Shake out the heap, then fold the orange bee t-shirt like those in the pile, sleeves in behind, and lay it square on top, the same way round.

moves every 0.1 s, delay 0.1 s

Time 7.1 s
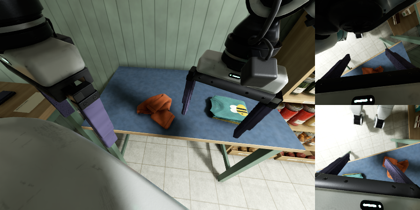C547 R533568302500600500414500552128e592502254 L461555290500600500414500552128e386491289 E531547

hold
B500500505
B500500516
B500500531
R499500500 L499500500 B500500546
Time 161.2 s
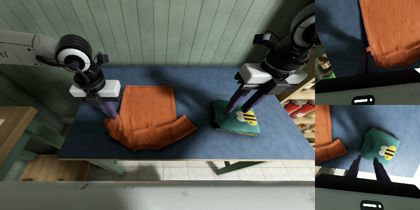C554 R567589313500600500600500500044e627523267 L455603315500600500600500499003e389513287 E500554

L513492501500500502500
L514493500500500503500
R500500500 L514494500500500504500e521490511
L514495500500500504500e522490511
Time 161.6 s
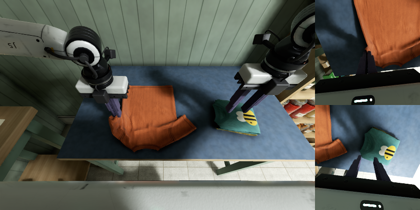C554 R567589313500600500600500500044e627523267 L461600315498600500600502499003e394511291 E500554

L515497500500500504500
L515498501500500504500
L515500500500500504500
L515500500500500504500
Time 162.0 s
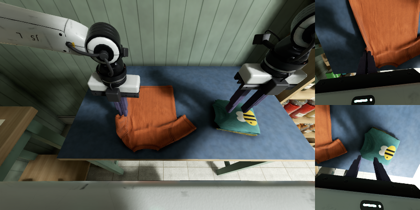C554 R567589313500600500600500500044e627523268 L467598315491600500600509499003e404507296 E500554

L515502500500500504500
L515503500500500505500
L514504501500500505500
L514505501500500504500
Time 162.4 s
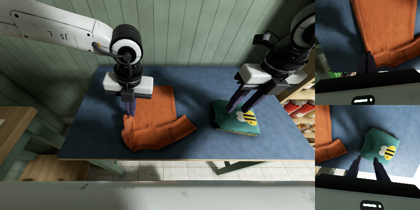C554 R567589313500600500600500500044e627523268 L474599315484599500599516499003e415507300 E500554

L513507500500500504500
L513508500501500504500
L513509500501500504500
L512510500500500504500
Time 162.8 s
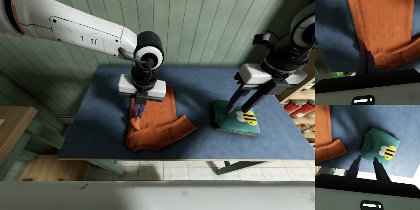C554 R567589313500600500600500500044e627523268 L480602315478598500598522499003e426508303 E500554

L510510501500500504500
L509510500500500504500
L506507500500500503500
hold
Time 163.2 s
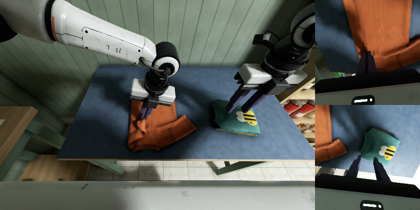C554 R567589313500600500600500500044e627523268 L485606315472596500596528499003e436511305 E500554

hold
hold
hold
L501501500500500501500
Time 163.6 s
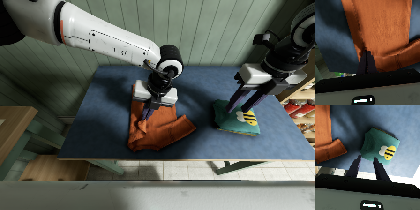C554 R567589313500600500600500500044e627523267 L485607315471596500596529500003e437512306 E500554

L503503499500500502500
L505505498500500503500
L506506498501500504500
L506507498501500504500
